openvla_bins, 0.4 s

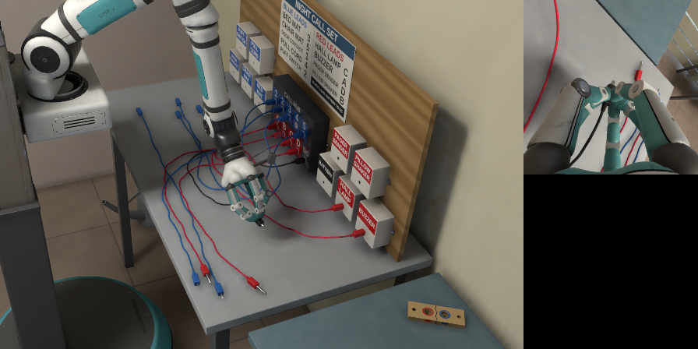R -13 103 1695, 36 93 -5, -92 35 -16, 5, tips 0 -9 142, 7 -2 140, 6 7 142, -3 13 143, -12 -10 144. Base. Camera 1201, 5 -80 -60

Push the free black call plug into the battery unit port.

146 106 153 129 86 90 29 128 128 128 128 128 128 128 128 128 128 128 128 128 128 128 128 128 128
